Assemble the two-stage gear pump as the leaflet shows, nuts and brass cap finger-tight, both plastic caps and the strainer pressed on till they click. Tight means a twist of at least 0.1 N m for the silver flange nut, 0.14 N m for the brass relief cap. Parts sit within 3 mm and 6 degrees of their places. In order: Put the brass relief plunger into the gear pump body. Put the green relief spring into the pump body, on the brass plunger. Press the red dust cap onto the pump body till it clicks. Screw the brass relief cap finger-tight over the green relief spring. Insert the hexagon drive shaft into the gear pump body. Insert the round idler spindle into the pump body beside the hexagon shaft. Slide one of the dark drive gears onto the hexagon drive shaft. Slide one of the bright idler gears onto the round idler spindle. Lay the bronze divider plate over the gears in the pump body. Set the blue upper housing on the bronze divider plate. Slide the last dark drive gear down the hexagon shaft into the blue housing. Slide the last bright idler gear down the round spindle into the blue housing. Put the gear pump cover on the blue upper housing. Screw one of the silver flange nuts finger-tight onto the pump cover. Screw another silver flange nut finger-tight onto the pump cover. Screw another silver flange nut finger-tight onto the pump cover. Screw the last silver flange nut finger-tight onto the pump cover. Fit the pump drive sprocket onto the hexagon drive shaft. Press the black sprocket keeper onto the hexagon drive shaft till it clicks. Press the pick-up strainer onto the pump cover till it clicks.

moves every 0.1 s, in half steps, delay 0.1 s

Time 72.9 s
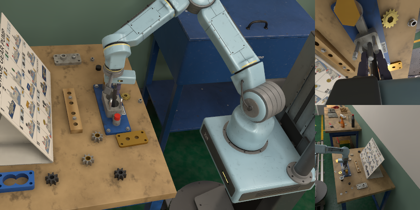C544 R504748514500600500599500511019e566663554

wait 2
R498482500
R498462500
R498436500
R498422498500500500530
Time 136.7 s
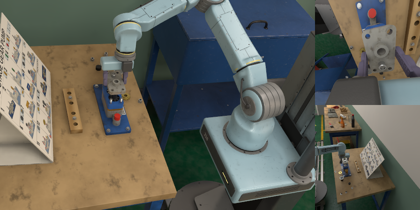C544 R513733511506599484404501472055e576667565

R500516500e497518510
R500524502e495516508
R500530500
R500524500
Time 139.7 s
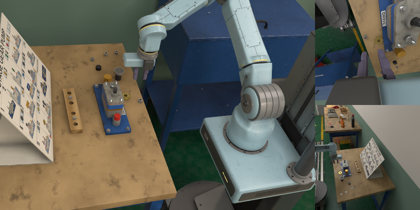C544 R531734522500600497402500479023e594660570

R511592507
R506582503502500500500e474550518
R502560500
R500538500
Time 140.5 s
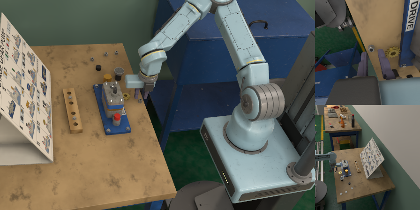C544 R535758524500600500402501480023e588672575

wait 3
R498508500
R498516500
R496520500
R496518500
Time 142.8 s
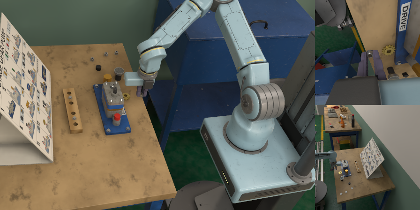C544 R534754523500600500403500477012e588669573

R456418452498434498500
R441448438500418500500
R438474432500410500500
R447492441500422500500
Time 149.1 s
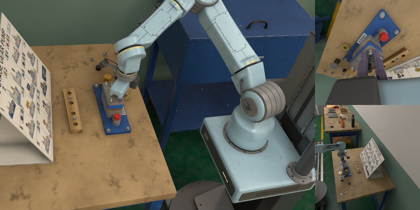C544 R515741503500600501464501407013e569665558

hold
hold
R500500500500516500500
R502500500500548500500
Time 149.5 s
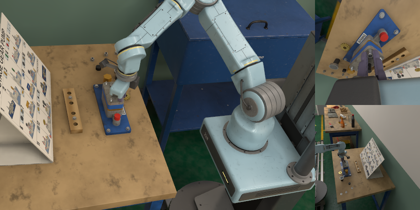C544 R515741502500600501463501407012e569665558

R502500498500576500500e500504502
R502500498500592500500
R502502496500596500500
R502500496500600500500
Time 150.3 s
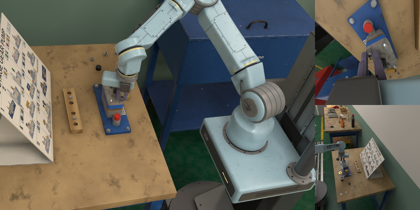C544 R515741501501600500401501513012e568666558

R498502496502600500500
R498500498500600500500
R496500498500600500500
R496500498500598500500e494504497
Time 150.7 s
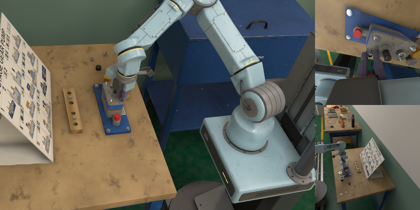C544 R515741500501600500436500577012e568666557

R496500500500598498500
R496500500500600498500
R496500502500600500500e498504500
R496500502500600500500
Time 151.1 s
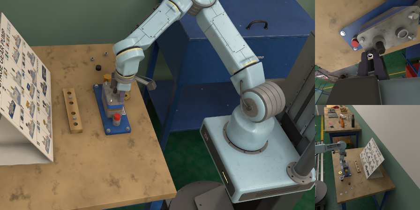C544 R514741500501600500505500600012e567666557

R496500502500600498500
R498500504500600498500e498506502
R498500504500598500500
R498500504500596500500
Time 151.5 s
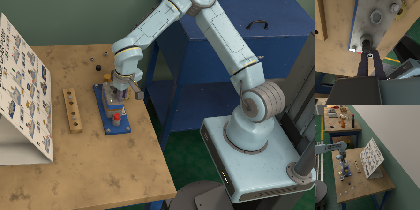C544 R513741500501600500571500570012e566667557

R498502504500588500500
R500500502500566500500e500506504
R500500502500542500500
R500500500500520500500
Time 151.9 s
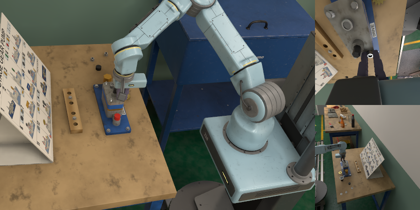C544 R512741501500600500598500520012e567668558

hold
hold
R500500500500500500510
R500500500500500500504
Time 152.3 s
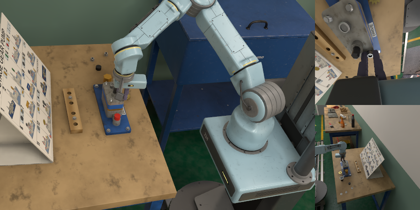C544 R512741501500600500599500515012e567668558

hold
R498490500
R498480498500496500500
R498482498500476500500
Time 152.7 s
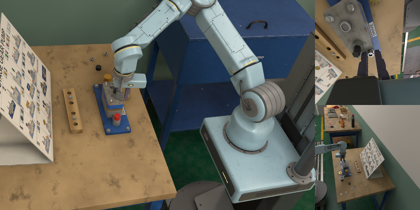C544 R512740501500600500599500515016e567668558

R498494496500454500500
R499500494500430500500
R503500494500410500503
R505500494500402500500e498502500
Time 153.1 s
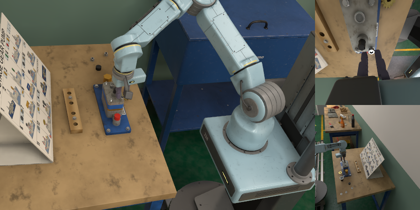C544 R512738500500600500585500553016e567666557

R507500495500402500500
R507500495500400500500
R508500497500400500500
R508500499500400500500e502500502
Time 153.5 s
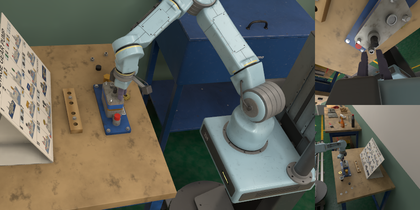C544 R513738499501600500526500597019e567666556

R508500503500400500500e504502504
R508500503500400500500e504500502
R508500503500402500500e506498503
R508500505500402500500e506496503
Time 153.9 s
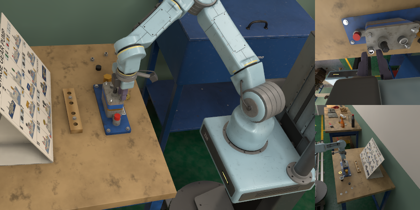C544 R515738499501600500454500589019e567666557

R505500507500402500500e506498505
R503500506500400500500
R503500506500400502500
R501500508500400502500
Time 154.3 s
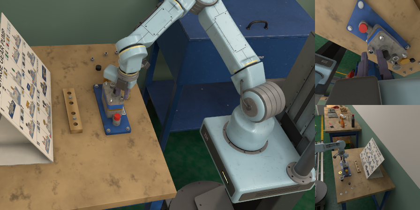C544 R516738500501600501406501534019e569665557

R499500508500402500500e505502507
R497500508500404500500e503504506
R497500508500404500500e504502504
R497500508500404500500e504500502
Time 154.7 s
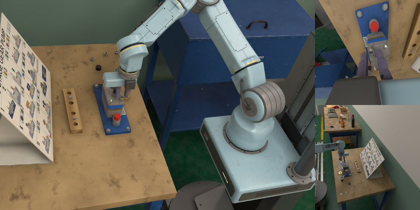C544 R516738502500600501407500462019e570665558

R495500506500406500500e502502502
R495498506500414500500
R496500504500432500500
R496504500500454500500
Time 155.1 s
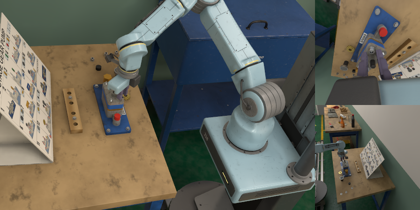C544 R515738503500600501450501413019e570665559

R496516496500478500500
R497520494500494500481
hold
R500504500
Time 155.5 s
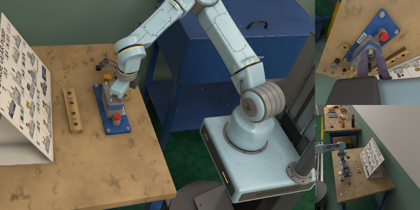C544 R514741503500600501464501407013e569666558

hold
hold
hold
R500504500500514500500
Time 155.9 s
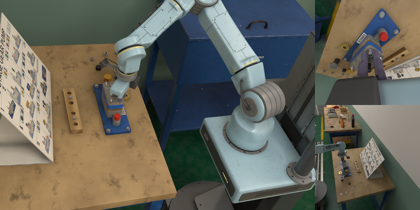C544 R514741502499600501464501407012e569666558

R502504498500544500500
R504504498500574500500e498506504
R504504496500590500500
R504504496500598500500
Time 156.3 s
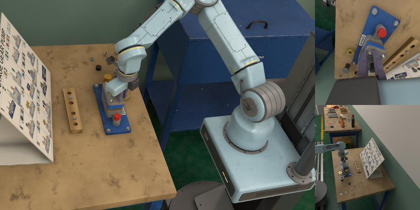C544 R515741502500600501432501427012e569666559

R502504496500602500500
R502504496500602500500e498508502
R501504494500600500500
R501504494500602500500
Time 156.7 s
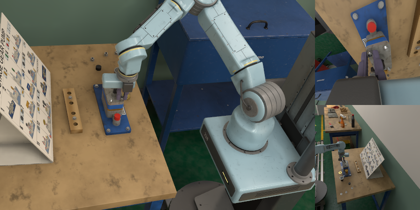C544 R515741501500600501400500492012e568667558

R498504496500602500500e494506499
R498504496500600500500
R496504496500602500500
R496504496500600500500e494510501
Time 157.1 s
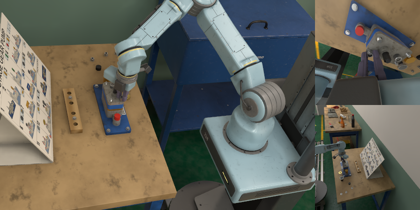C544 R515741500501600501421500562012e567667558

R496504498500600500500
R496504498500600500500
R494504499500600500500
R494504499500602500500e496512504
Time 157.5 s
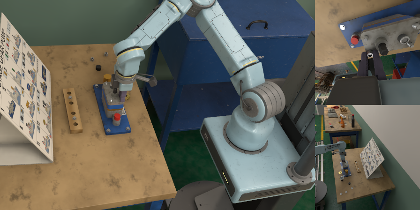C544 R514741500501600501483499599012e566668558

R494504501500602500500
R496504502500602500500
R496504504498602500500
R496504504498600500500e499512508
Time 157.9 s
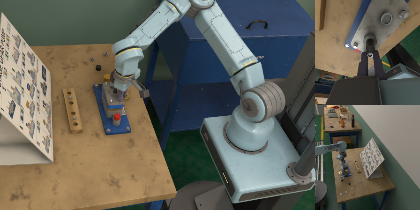C544 R513741500501600500555499583012e566669558

R498504504500596500500
R498504504500592500500
R498504504500572500500e501508506
R500504504500546500500
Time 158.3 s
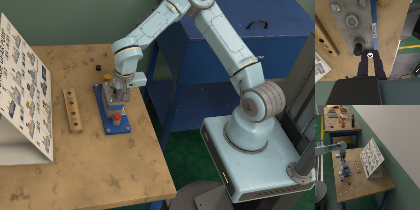C544 R512741501500600500595500530012e566670559

R500504502500524500500
hold
hold
R500504500500500500510
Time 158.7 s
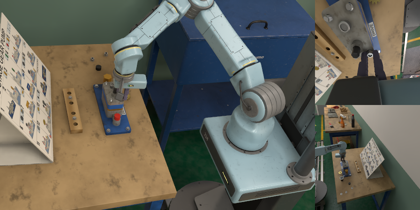C544 R512741501500600500599500515012e566671559

R500504500500500500504
R500502500
R500490500
R498478500500498500500
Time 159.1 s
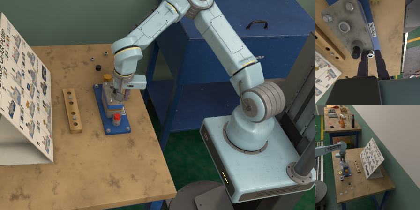C544 R512741501500600500599500516016e566671559

R496482498500480500500
R496494496500458500500
R501500494500432500500e496502498
R503500494500412500503
